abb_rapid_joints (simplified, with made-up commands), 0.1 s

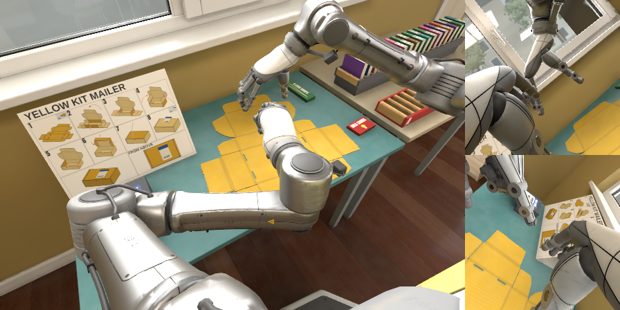R joints 57 34 -38 107 75 -79 -18, 639 -24 235, 14 2 -99, 9 100 3, 104, tips 9 -10 133, 25 112 135, 7 113 135, -11 113 131. L joints 57 38 -88 138 -24 -102 90, 526 24 239, 65 -8 -76, -74 16 -65, 73, tips 9 10 133, 17 -112 134, 6 -47 80, -11 -43 71. Torso joints 647. Base. Camera 137 243 649, 64 -20 -75, -36 -93 -7
T_ROB_R: MoveAbsJ [56.9,34.0,-38.0,106.9,74.5,-78.5,-18.5], v10, fine, tool0;
T_ROB_R: g_MoveTo 103.7;
T_ROB_R: Set_thumb [8.8,-10.0,133.1];
T_ROB_R: Set_index [24.9,112.3,134.9];
T_ROB_R: Set_middle [6.5,112.7,135.3];
T_ROB_R: Set_ring [-11.4,113.1,131.3];
T_ROB_L: MoveAbsJ [56.5,37.8,-88.3,137.9,-23.7,-102.1,90.1], v10, fine, tool0;
T_ROB_L: g_MoveTo 73.4;
T_ROB_L: Set_thumb [8.7,10.1,133.0];
T_ROB_L: Set_index [16.5,-112.0,134.2];
T_ROB_L: Set_middle [6.4,-47.0,79.9];
T_ROB_L: Set_ring [-10.8,-43.0,71.2];
Set_torso [647.2];
Set_base [0.0,0.0,0.0];

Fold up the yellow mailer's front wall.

T_ROB_R: MoveAbsJ [57.1,33.7,-38.2,106.8,74.3,-78.6,-18.2], v400, fine, tool0;
T_ROB_R: Set_index [24.9,112.2,134.9];
T_ROB_R: Set_ring [-11.4,113.0,131.4];
T_ROB_L: MoveAbsJ [56.4,38.2,-88.4,138.1,-23.9,-101.9,90.3], v300, fine, tool0;
T_ROB_L: g_MoveTo 73.3;
T_ROB_L: Set_thumb [8.8,9.9,133.1];
T_ROB_L: Set_index [16.9,-112.4,134.8];
T_ROB_L: Set_middle [6.4,-46.9,80.5];
T_ROB_L: Set_ring [-10.8,-43.0,71.1];
Set_base [4.4,-31.7,-1.9];
